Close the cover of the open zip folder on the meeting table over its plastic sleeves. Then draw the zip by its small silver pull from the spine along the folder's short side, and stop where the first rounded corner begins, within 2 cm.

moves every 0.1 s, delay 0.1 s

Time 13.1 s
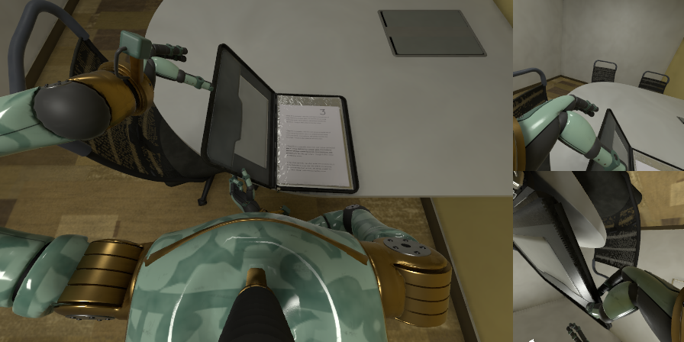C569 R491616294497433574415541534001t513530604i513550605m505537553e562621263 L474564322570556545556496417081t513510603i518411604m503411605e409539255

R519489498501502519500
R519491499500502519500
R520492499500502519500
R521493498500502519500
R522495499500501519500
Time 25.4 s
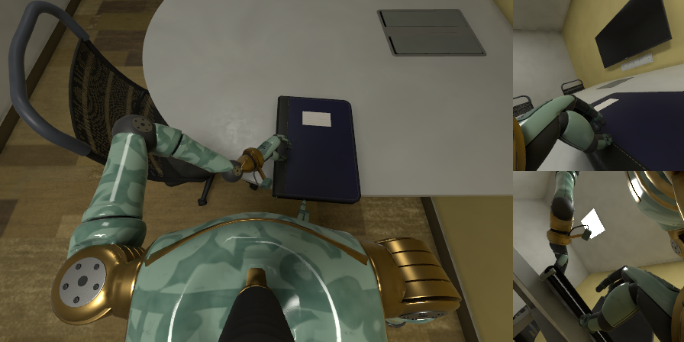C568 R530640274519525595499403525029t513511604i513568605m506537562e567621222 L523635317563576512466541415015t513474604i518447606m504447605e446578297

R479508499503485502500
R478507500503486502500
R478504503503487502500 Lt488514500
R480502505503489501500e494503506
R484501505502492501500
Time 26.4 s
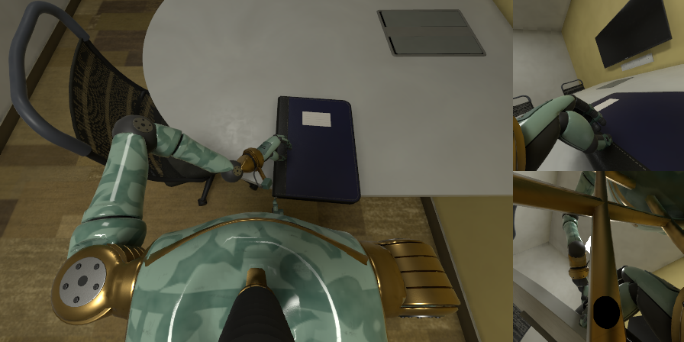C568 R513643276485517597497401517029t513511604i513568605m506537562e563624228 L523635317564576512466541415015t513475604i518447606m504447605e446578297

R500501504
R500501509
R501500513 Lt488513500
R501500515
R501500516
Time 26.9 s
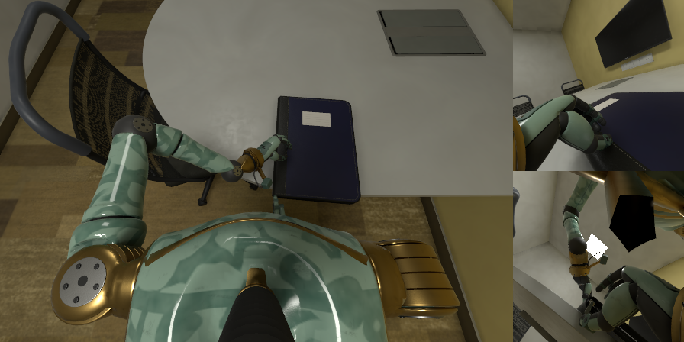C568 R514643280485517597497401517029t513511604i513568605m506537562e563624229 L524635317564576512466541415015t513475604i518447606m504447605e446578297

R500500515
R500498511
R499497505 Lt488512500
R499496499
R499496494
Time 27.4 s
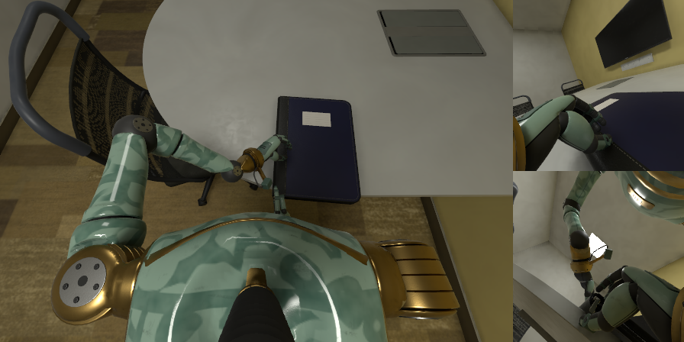C568 R514642286486517597497401517029t513511604i513568605m506537562e564624233 L524635317564576512466541415015t513475604i518447606m504447605e446578297

R499496492
R499496493t500501500i500497500 Lt489512500
R498498494t500506500i500495500
R498499494t501512499i501489499m500500497
R499500495t500505500i500495500m499500500
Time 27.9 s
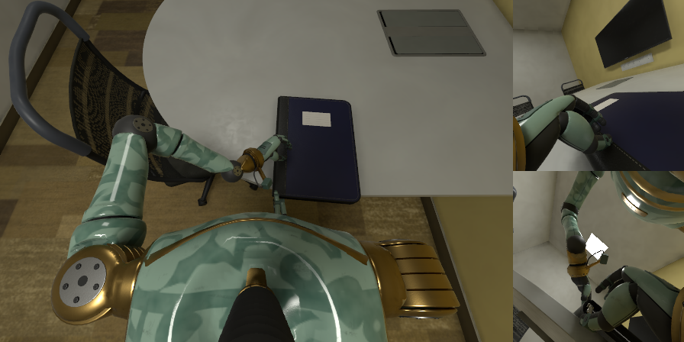C568 R514640282486517597497401517025t513513605i513565605m506537562e566624231 L524635317563576512466541415015t513475604i518447606m504447605e446578297

R499501496t500504500i500495500
R498502496t499502500i499497500m500500502 Lt489511501
R499502497t500503500m500500501
R499502498t500502500i500498500
R499503498t501507499i501493499m500500498
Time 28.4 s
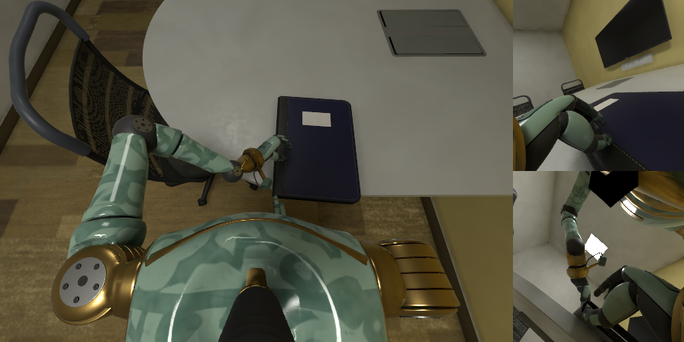C568 R514641280486517597497401517014t513520604i513558605m505537562e565624230 L524635317564576512466541415014t513474604i518447606m504447605e446578297

R499503498t500504500i500496500m501500500
R499503499t500504500i500496500m500500501 Lt490511500
R500503500t500502501i500497501m500500501
R500503500t500503500i500496500
Rt499504500i500495500
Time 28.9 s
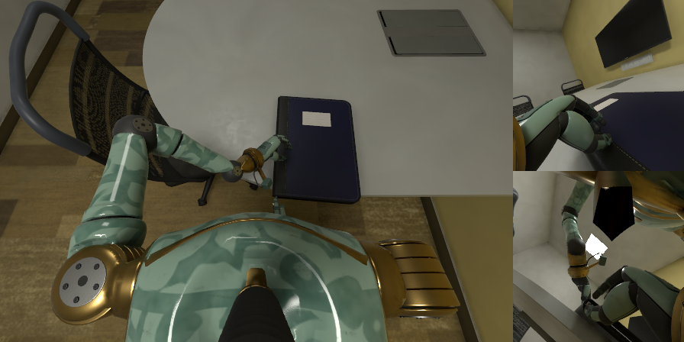C568 R514642279485517597497401517007t513525605i513552606m505537562e564624230 L524635317563576512466541415014t513474604i518447606m504447605e446578297

Rt500505500i501494500 Lt491511501
R499500500
Rt500504500i501495500
Rt500505500i501495499
Rt500505500i500496499
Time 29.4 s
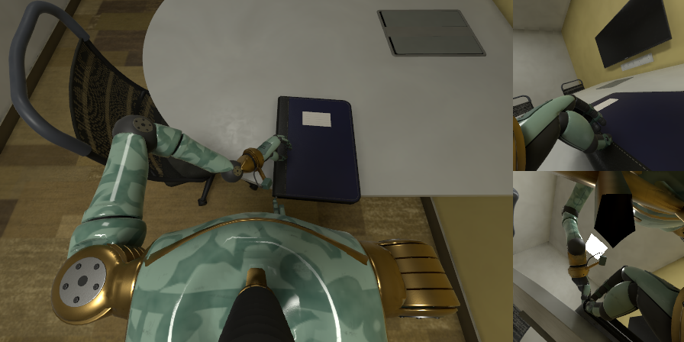C568 R514642279486517597497401517000t513531605i514545606m505537562e564624230 L524635317563576512466541415014t513474604i518447606m504447605e446578297

Rt500503500i500499500 Lt491511501
Rt501507497i501492497m500500499
Rt501513494i503484493m500500497 Lt492511501
Rt502518492i504480490
Rm500500497
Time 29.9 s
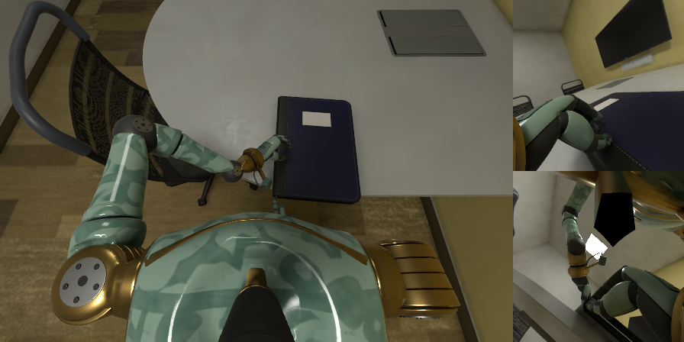C568 R514642279486517597497401517000t513533604i514543605m505537561e564624230 L524635317563576512466541415014t513474604i518447606m504447605e446578297

Rm500500497
Rt502518492
Rt503526486i505474485m500500497
Rt504532481i507469479
R500501500m500500497
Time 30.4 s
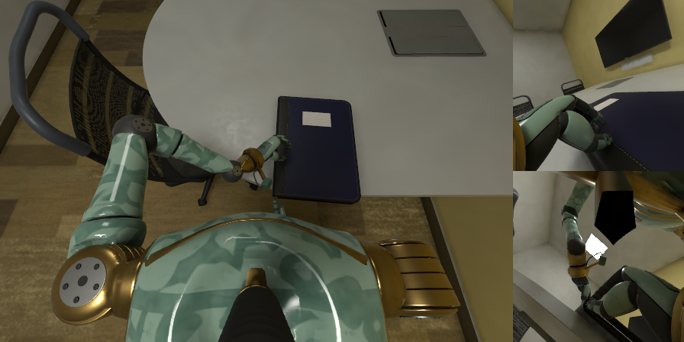C568 R514642279486517597497401517000t513534604i514542605m505537556e564624230 L524635317563576512466541415014t513474604i518447606m504447605e446578297

R501501500i507468478 Lt492511501
R503501500m500500498
R506501499
R509501499
R512500499m500501499
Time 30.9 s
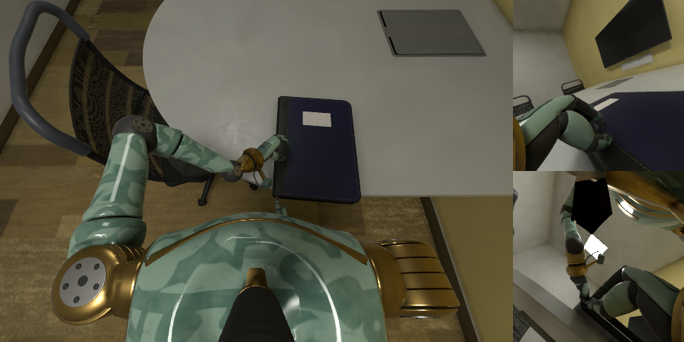C568 R516642279485517597497401517000t513535604i514542605m505537554e566623230 L524635317564576512466541415014t514474604i518447606m504447605e446578297

R515501499499500499500
R517501499
R518500499499501500500e512494495
R518501499
R518501499499501500500
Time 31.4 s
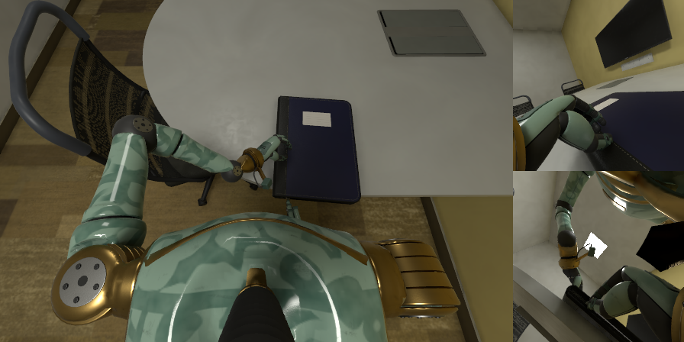C568 R525642278486518597497402518000t513535604i514542605m505538553e572620229 L524635317563576512466541415014t514474604i518447606m504447605e446578297

R518501499
R518501499499502500500
R518501499
R519501499499501499500
R519501499499501499500
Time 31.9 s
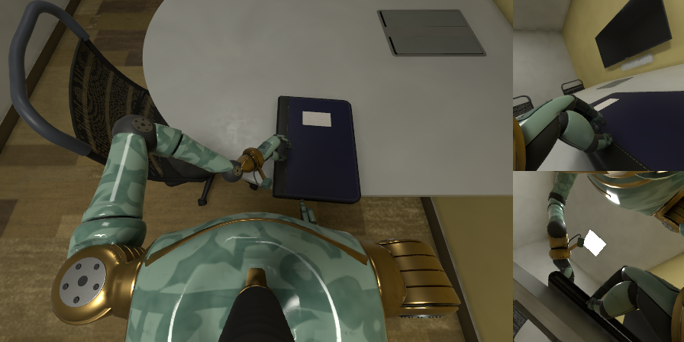C568 R535642277487519597497402519000t513535604i514542605m505538553e578617228 L524635317563576512466542415014t514474604i518447606m504447605e446578297

R518501499
R518501499499501500500
R518501499
R518501499499502500500
R518501499
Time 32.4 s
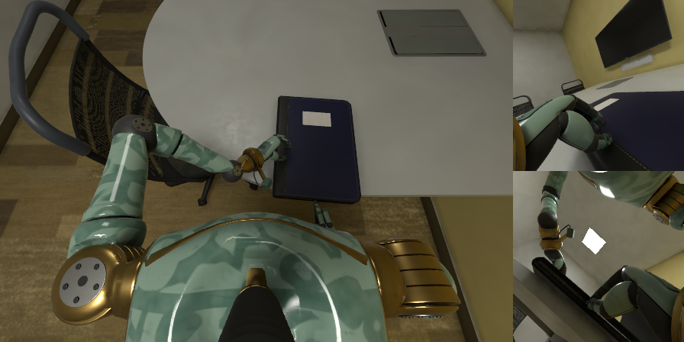C568 R545642276488521597497402521000t513535604i514542605m505538553e583613229 L524635317563576512466541415014t514474604i518447606m504447605e446578297

R518501499499501499500
R518501499499501499500
R518501499499501500500
R518501500499501500500e506493497
R518501500498502500500
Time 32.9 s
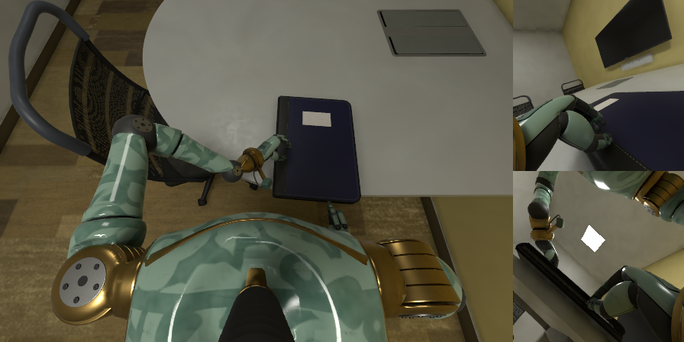C568 R555642275490522597498402522000t513535604i514542605m505538553e587609229 L523635317563576512466541415014t514474604i518447606m504447605e446578297

R518501499
R518501500499501499500
R517501500
R516501500
R514501500
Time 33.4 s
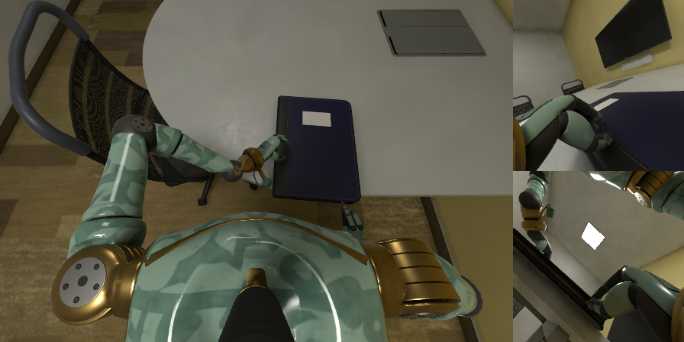C568 R565641274491524597497403523000t513535604i514542605m505538553e591605229 L523635317563576512466542416014t513474604i518447606m504447605e446578297

R513501500
R510501500
R507501501 Lt493511501
R503501501
R501501501
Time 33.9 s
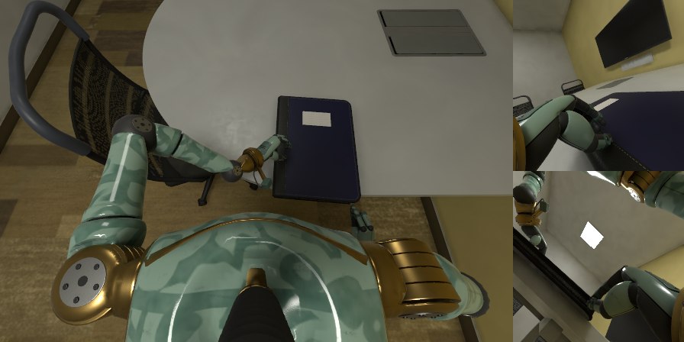C568 R570641274492524597497403523000t513535604i514542605m505538553e592604229 L523635317563576512466541415014t513474604i518447606m504447605e446578297

hold
hold
hold
Rt501517493i503482491
Rt501500500i500499500
Rt500498500i500501500
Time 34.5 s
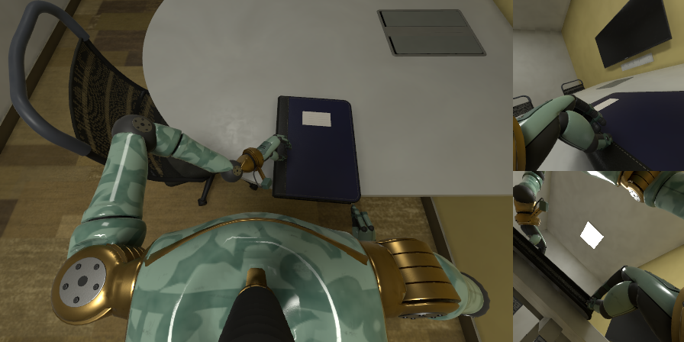C568 R571641274492524597497403523000t513535604i514543605m505538553e592604229 L523635317563576512466541415014t513474604i518447606m504447605e446578297

Rt500498500i499502500
Rt500497500i500504500
Rt500493500i499512500m500499502
Rt500487500i499518499m500500505
Rt500490500m500500505
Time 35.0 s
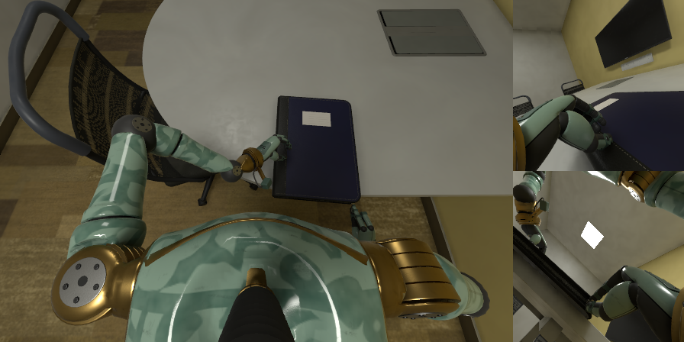C568 R571642274492524597497403524003t513528604i514549606m505537554e592604229 L523635317563576512466541415014t513474604i518447606m504447605e445578297

Rt499495500i499507499m500500503
Rm500500504
Rm500499504
Ri500499500m500500502
Rm500500502
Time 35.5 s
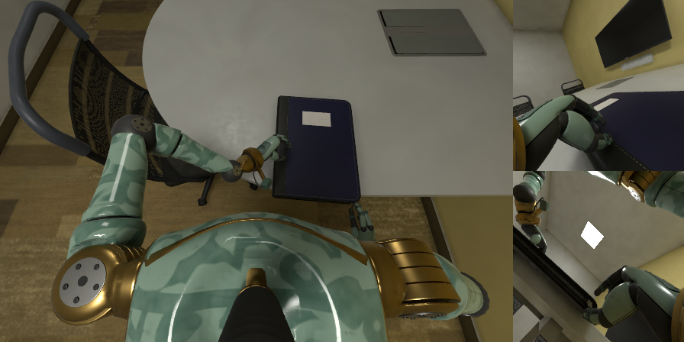C568 R570642274492524597497403524015t512521604i513559605m505537560e592604229 L523635317563576512466541415015t513474604i518447606m504447605e445578297

L499504500
R499500497t500495500i500504500 L499499500
R498501493 L499492500
R498502488 L497484499
R498502484500501500500 L496477498t499502500
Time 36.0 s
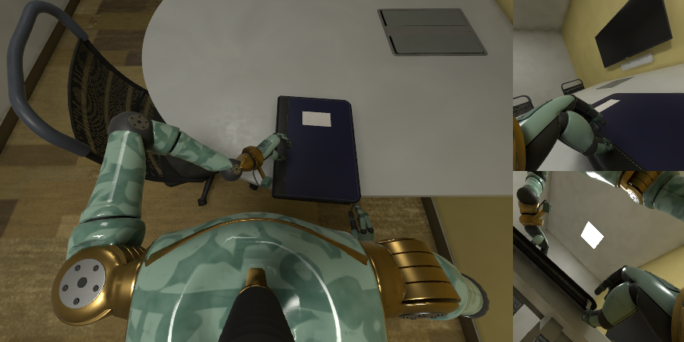C569 R570642271492524597497403524020t512517604i513562605m505537562e591604228 L523632317563577512466541415023t508482605i518447606m504447605e445576296

R500500482e496500488 L490474500t504493500
R505497482e498495484 L481473503t505491499
R511493484e501490483 L473473505t505492499
R516489485e503486484 L469474506
R517488487e503486486 L472477505
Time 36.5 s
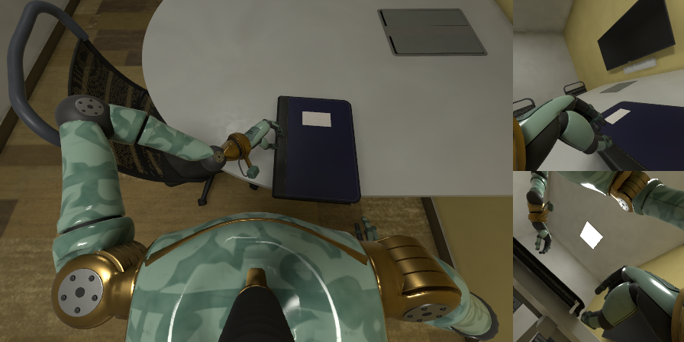C569 R574640263492524597498403524021t512516604i513563605m505537562e590602221 L513618319563577512466541415016t512476605i518447606m504447605e436563294

R514491490e501489489 L479482504
R509495493e500494493 L487489502
R503498497 L495496500
hold
L499500500
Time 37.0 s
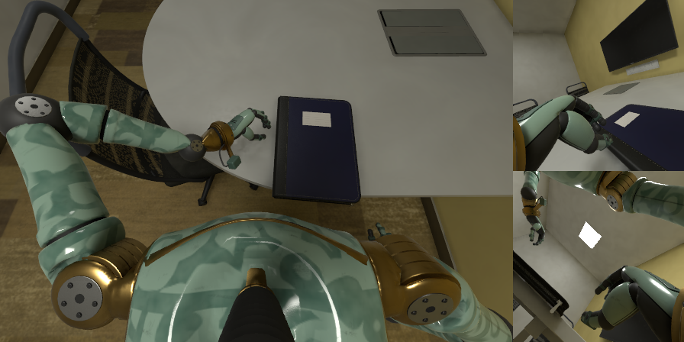C569 R579637259492524597498403524021t512516604i513563605m505537562e591597216 L506611321563577512466541415015t513475604i518447606m504447605e426556289

hold
L499500499
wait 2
R499500498
hold
R499499498
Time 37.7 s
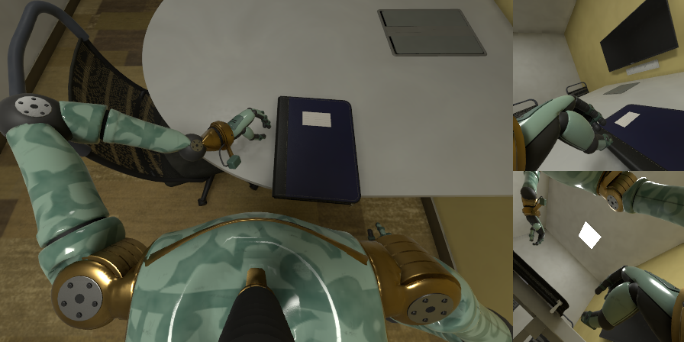C569 R579637259493524597498403524021t512516604i513563605m505537562e591597216 L506611321563577512466541415015t513475604i518447606m504447605e426556289

hold
R499500499
hold
hold
hold
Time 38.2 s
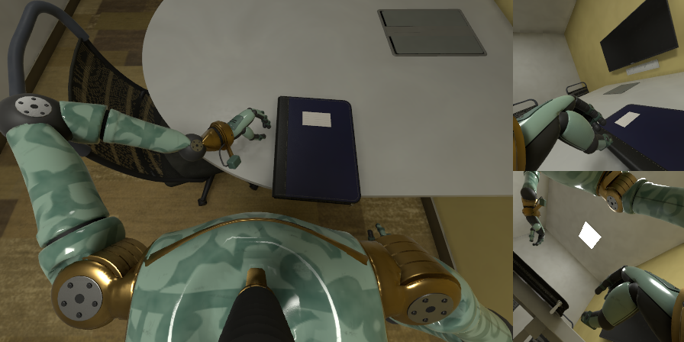C569 R579637258493524597498403524021t512516604i513563605m505537562e591597216 L506611321563577512466541415015t513475604i518447606m504447605e426556289

hold
hold
hold
hold
hold
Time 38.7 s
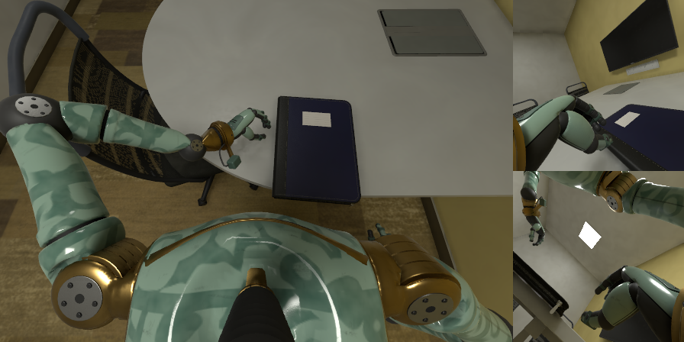C569 R579637258493524597498403524021t512516604i513563605m505537562e591597216 L506611321563577512466541415015t513475604i518447606m504447605e426556289

done
